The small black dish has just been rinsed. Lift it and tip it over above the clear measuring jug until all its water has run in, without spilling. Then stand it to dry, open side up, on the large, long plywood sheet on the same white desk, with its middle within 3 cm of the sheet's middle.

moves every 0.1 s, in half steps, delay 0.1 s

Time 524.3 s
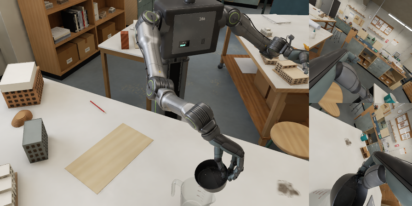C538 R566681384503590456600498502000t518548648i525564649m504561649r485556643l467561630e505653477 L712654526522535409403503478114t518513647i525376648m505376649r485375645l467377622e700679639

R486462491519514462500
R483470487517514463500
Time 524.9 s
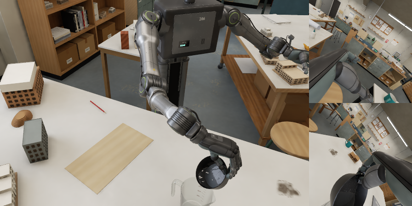C538 R564673381528591469594467488000t518548648i525564649m504561649r485556643l467561630e497649474 L712654526522535409403503478114t518513647i525376648m505376649r485375645l467377622e700679639

R483488490508512474500
R483490490508512474500
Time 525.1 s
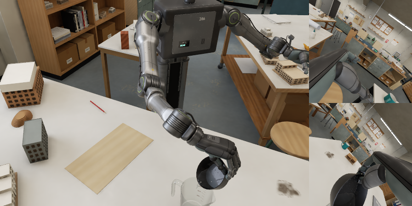C538 R563672380534589471590460484000t518548648i525564649m504561649r485556643l467561630e495650474 L712654526522535409403503478114t518513647i525376648m505376649r485375645l467377622e700679639

R483490490508510474500
R481492491508510474500
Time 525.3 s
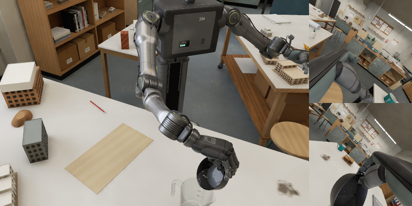C538 R562671379540587472586454479000t518548648i525564649m504561649r485556643l467561630e493651475 L712654526522535409403503478114t518513647i525376648m505376649r485375645l467377622e700679639

R481492491507512473500
R479492491507512473500
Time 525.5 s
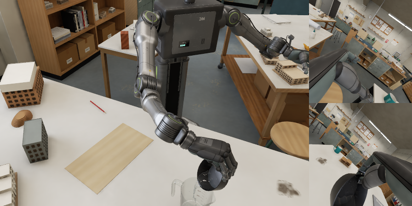C538 R561671378546585473582448475000t518548648i525564649m504561649r485556643l467561630e492651475 L712654526522535409403503478114t518513647i525376648m505376649r485375645l467377622e700679639

R480494492507512473500
R480496492507510473500
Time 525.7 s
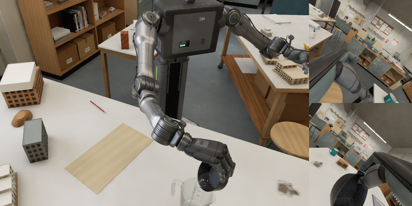C538 R559670377552581473576442471000t518548648i525564649m504561649r485556643l467561630e489653476 L712654526522535409403503478114t518513647i525376648m505376649r485375645l467377622e700679639

R480496492506510474500
R478496494506510474500t500526488m501497498r501496498
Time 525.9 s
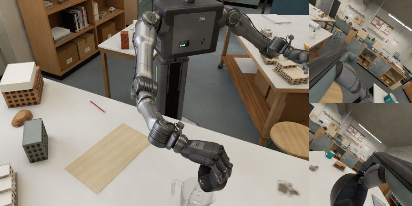C538 R558669376558577473570436467000t518548648i525564649m504561649r485556643l467561630e488655476 L712654526522535409403503478114t518513647i525376648m505376649r485375645l467377622e700679639

R476498495506512474500
R475498496504512472500
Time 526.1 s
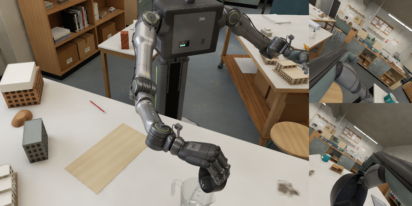C538 R557669375563573473564432464000t518548648i525564649m505562649r485556643l467561630e486656477 L712654526522535409403503478114t518513647i525376648m505376649r485375645l467377622e700679639

R475498496504512472500
R475500496504510472500
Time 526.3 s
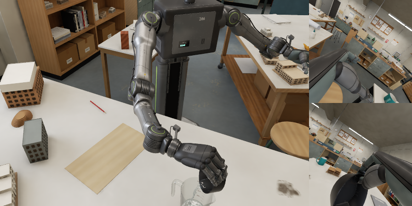C538 R555669374568568472556427461000t518548647i525564649m505562649r486556643l467561630e484659478 L712654526522535409403503478114t518513647i525376648m505376649r485375645l467377622e700679639

R475498496505510469500
R472498496504512468500
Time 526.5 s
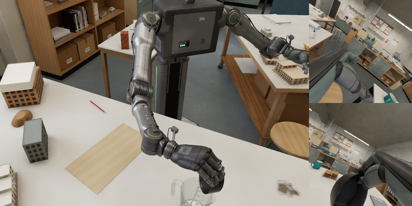C538 R553669373572562470549424458000t518548647i525564649m505562649r486556643l467561630e483661479 L712654526522535409403503478114t518513647i525376648m505376649r485375645l467377622e700679639

R468496496504512465500
R463494497504512465500
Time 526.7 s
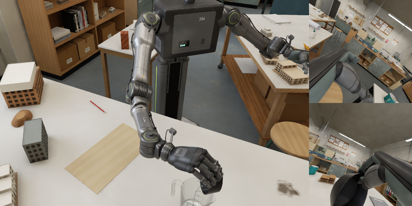C538 R551668373577556469540420455000t518548647i525564649m505562649r486556643l467561630e482663480 L712654526522535409403503478114t518513647i525376648m505376649r485375645l467377622e700679639

R459494498505512462500
R457494499502512459500
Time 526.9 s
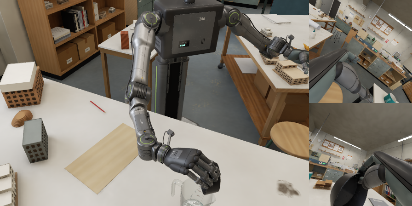C538 R548668372581548467529417453000t518548647i525564649m505562649r486556643l467561630e480666482 L712654526522535409403503478114t518513647i525376648m505376649r485375645l467377622e700679639

R456498500503510456500
R457500502503510456500
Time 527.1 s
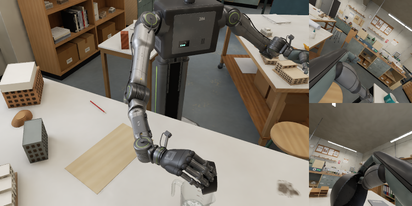C538 R545667371585538464517415451000t518548647i525564649m505562649r486556643l467561630e479668483 L712654526522535409403503478114t518513647i525376648m505376649r485375645l467377622e700679639

R458502503502508459500
R462504503501506464500
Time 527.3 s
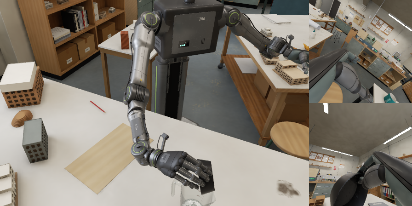C538 R541666371589527462505413450000t518548647i525564649m505562649r486556643l467561630e479670484 L712654526522535409403503478114t518513647i525376648m505376649r485375645l467377622e700679639

R472502503500504473500
R482500503500502483500
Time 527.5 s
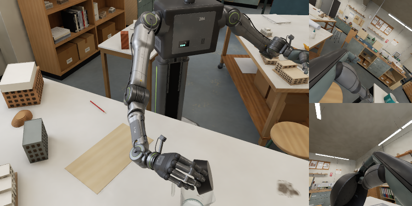C538 R538666371590517460494414450000t518548647i525564649m505562649r486556643l467561630e479671485 L712654526522535409403503478114t518513647i525376648m505376649r485375645l467377622e700679639

hold
R496496505499500496500
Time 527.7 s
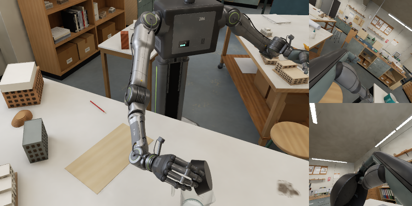C538 R536667371591511459488414450000t518548647i525564649m505562649r486556643l467561630e480671485 L712654526522535409403503478114t518513647i525376648m505376649r485375645l467377622e700679639

hold
hold
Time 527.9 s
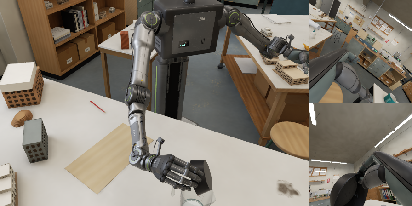C538 R535666371591510459486415450000t518548647i525564649m505562649r486556643l467561630e480671485 L712654526522535409403503478114t518513647i525376648m505376649r485375645l467377622e700679639

hold
hold
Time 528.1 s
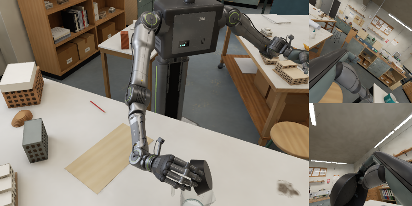C538 R535666371591509459486415450000t518548647i525564649m505562649r486556643l467561630e480671485 L712654526522535409403503478114t518513647i525376648m505376649r485375645l467377622e700679639

Rt500525489m500497499r501495497
R499496506
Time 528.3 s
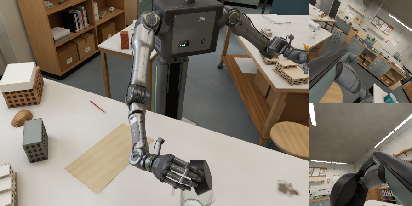C538 R535666371591509459486415450000t518548647i525564649m505562649r486556643l467561630e480671485 L712654526522535409403503478114t518513647i525376648m505376649r485375645l467377622e700679639

R500496507
hold
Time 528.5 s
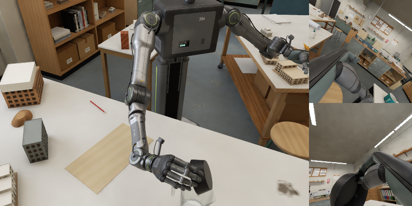C538 R536666371591509459486415450000t518548647i525564649m505562649r486556643l467561630e480671485 L712654526522535409403503478114t518513647i525376648m505376649r485375645l467377622e700679639

hold
hold
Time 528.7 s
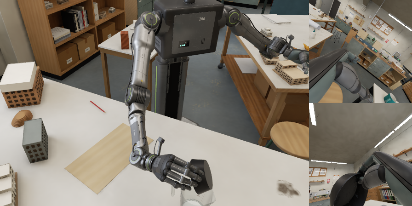C538 R536666371591509459486415450000t518548647i525564649m505562649r486556643l467561630e480672485 L712654526522535409403503478114t518513647i525376648m505376649r485375645l467377622e700679639

hold
R502496503500500503500
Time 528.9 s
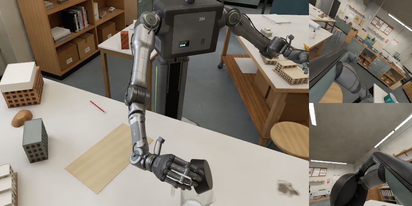C538 R536666371591509459486415450000t518548647i525564649m505562649r486556643l467561630e480672485 L712654526522535409403503478114t518513647i525376648m505376649r485375645l467377622e700679639

R505496504500500507500
R515494504500500517500
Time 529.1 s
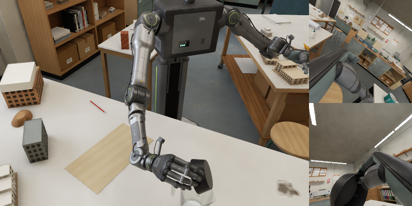C538 R536666371591510459486414450000t518548647i525564649m505562649r486556643l467561630e480672485 L712654526522535409403503478114t518513647i525376648m505376649r485375645l467377622e700679639

R524492502500500527500
R534492503499498536500
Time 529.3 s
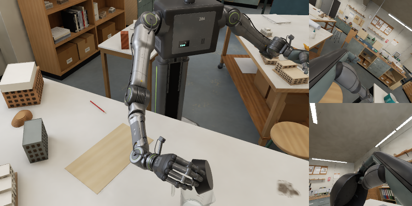C538 R537666371590513459490414450000t518548647i525564649m505562649r486556643l467561630e479672486 L712654526522535409403503478114t518513647i525376648m505376649r485375645l467377622e700679639

R538494505498498541500
R539496506497496544500
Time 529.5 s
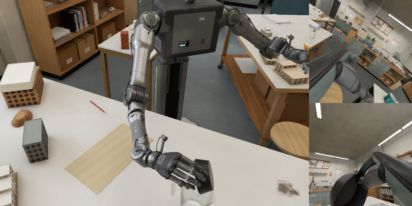C538 R540666371589522460499413450000t518548647i525564649m505562649r486556643l467561630e479672486 L712654526522535409403503478114t518513647i525376648m505376649r485375645l467377622e700679639

R533498508497494544500
R527500513499494543500
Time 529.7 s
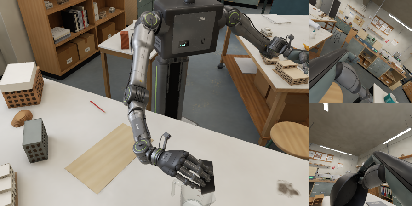C538 R544667372585534460511414451000t518548647i525564649m505562649r486556643l467561630e478672485 L712654526522535409403503478114t518513647i525376648m505376649r485375645l467377622e700679639

R518504519499494543500
R510500525497496544500
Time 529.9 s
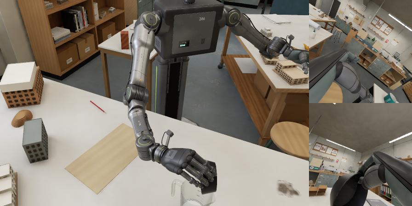C538 R547668372581544462523416451000t518548647i525564649m505562649r486556643l467561630e478671485 L712654526522535409403503478114t518513647i525376648m505376649r485375645l467377622e700679639

R501498529497496544500
R493498535497496544500
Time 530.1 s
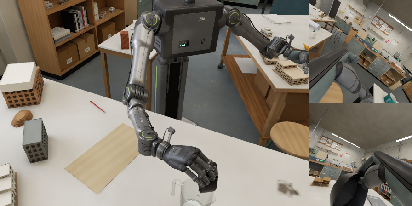C538 R548669374575555463535419452000t518548647i525564649m505562649r486556643l467561630e477671485 L712654526522535409403503478114t518513647i525376648m505376649r485375645l467377622e700679639

R485500541497498544500
R472502547496500545500
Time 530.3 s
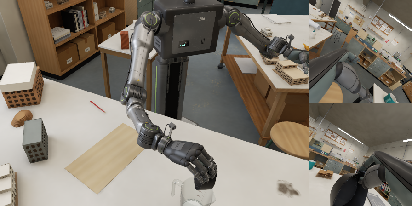C538 R547669377567564463546424453000t518548647i525564649m505562649r486556643l467561630e475671486 L712654526522535409403503478114t518513647i525376648m505376649r485375645l467377622e700679639

R462504553496500545500
R449508559496500545500
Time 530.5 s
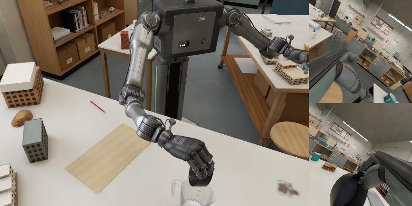C538 R545670381558572462556431454000t518548647i525564649m505562649r486556643l467561630e472673487 L712654526522535409403503478114t518513647i525376648m505376649r485375645l467377622e700679639

R443510564497498547500i499484493m500498500
R432514569497498547500
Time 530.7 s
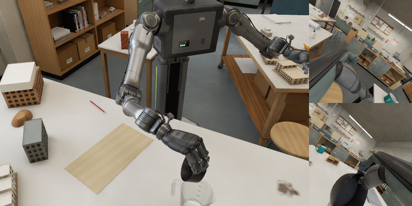C538 R541671385547579461565439455000t518548647i525564649m505562649r486556643l467561630e468674489 L712654526522535409403503478114t518513647i525376648m505376649r485375645l467377622e700679639

R424516572498498546500
R418520574497500544500
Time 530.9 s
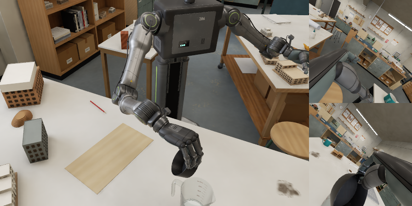C538 R535672391536584460573448456000t518548647i526564649m505562649r486556643l467561630e463675491 L712654526522535409403503478114t518513647i525376648m505376649r485375645l467377622e700679639

R415522577497500544500
R414526575497498544500
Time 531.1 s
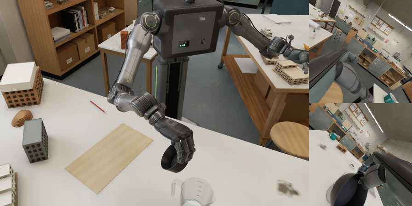C538 R527674398524588459580458456000t518548647i526564649m505562649r486556643l467561630e457677494 L712654526522535409403503478114t518513647i525376648m505376649r485375645l467377622e700679639

R414530575498498546500
R414534575500498544500
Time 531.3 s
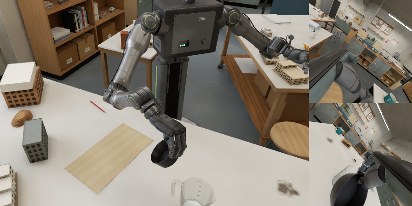C538 R519677404512590458584468457000t518548647i526564649m505562649r486556643l467561630e451678497 L712654526522535409403503478114t518513647i525376648m505376649r485375645l467377622e700679639

R412538573499498543500
R411544575499498543500
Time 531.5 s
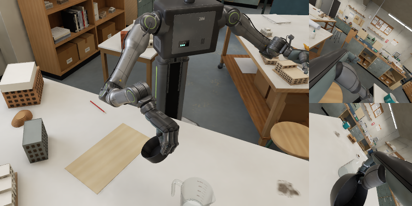C538 R511679410500590457588480457000t518548647i526564649m505562649r486556643l467561630e446679501 L712654526522535409403503478114t518513647i525376648m505376649r485375645l467377622e700679639

R408550574498498541500
R406554575500500537500
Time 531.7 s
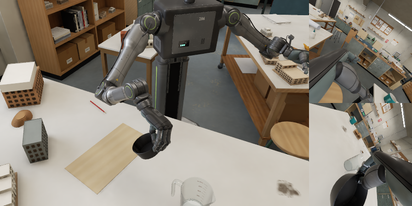C538 R503683417488589456590490457000t518548647i526564649m505562649r486556643l467561630e440680505 L712654526522535409403503478114t518513647i525376648m505376649r485375645l467377622e700679639

R404556575499500533500
R401560574500500524500
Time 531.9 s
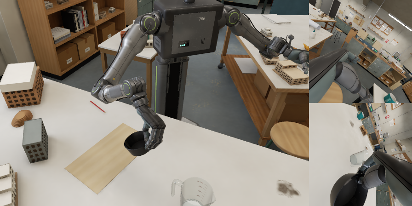C538 R494688423478587455590501457000t518548647i526564649m505562649r486556643l467561630e434681511 L712654526522535409403503478114t518513647i525376648m505376649r485375645l467377622e700679639

R401564574500498517500
R403572570
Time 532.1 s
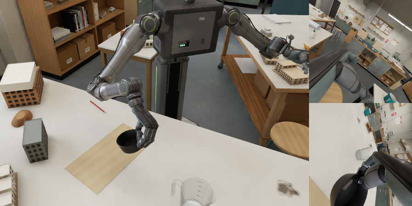C538 R485693430471584455590508457000t518548647i526564649m505562649r486556643l467561630e426681518 L712654526522535409403503478114t518513647i525376648m505376649r485375645l467377622e700679639

R408580567501500504500
R417592560
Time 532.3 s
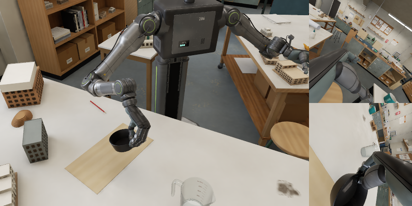C538 R476699436468583454590511457000t518548647i526564649m505562649r486556643l467561630e417680527 L712654526522535409402503478114t518513647i525376648m505376649r485375645l467377622e700679639

R430602550m500497498
R450602536
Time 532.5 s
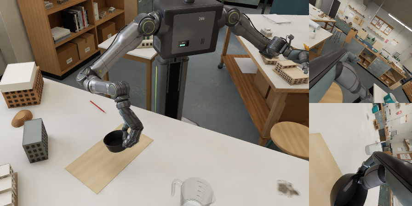C538 R469707441467583454590512457000t518548647i526564649m505562649r486556643l467561630e410678536 L712654526522535409403503478114t518513647i525376648m505376649r485375645l467377622e699679639

R469596525501500502500
R483576515
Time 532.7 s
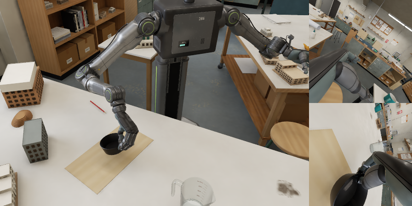C538 R464716445467583455590512457000t518548647i526564649m505562649r486556643l467561630e407680544 L712654526522535409403503478114t518513647i525376648m505376649r485375645l467377622e699679638

R491556509
R498534504
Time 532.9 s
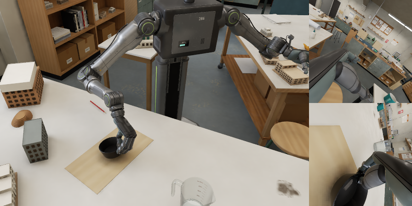C538 R462724446467583455590512457000t518548647i526564649m505562649r486556643l467561630e409684548 L712654526522535409403503478114t518513647i525376648m505376649r485375645l467377622e699679638

R498520504
R500510503
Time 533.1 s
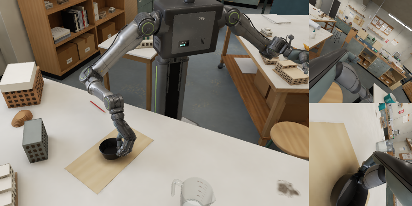C538 R461728446467583455590513457000t518548647i526563649m505562649r485557643l467561630e410686550 L712654526522535409403503478114t518513647i525376648m505376649r485375645l467377622e699679638

hold
hold
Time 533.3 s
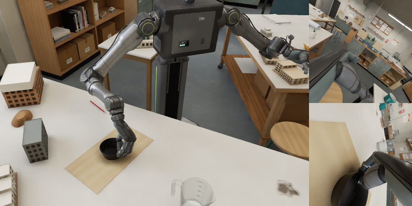C538 R461729447467583455590513457000t518548647i526563649m505562649r485558644l467561630e411687550 L712654526522535409403503478114t518513647i525376648m505376649r485375645l467377622e699679638

Rt500524490r502492496
hold
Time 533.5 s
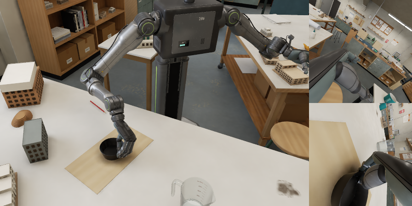C538 R461729447467583455590513457000t518548647i526563649m505562649r485558644l467561630e411687550 L712654526522535409403503478114t518513647i525376648m505376649r485375645l467377622e699679638

hold
R498498501499500498500
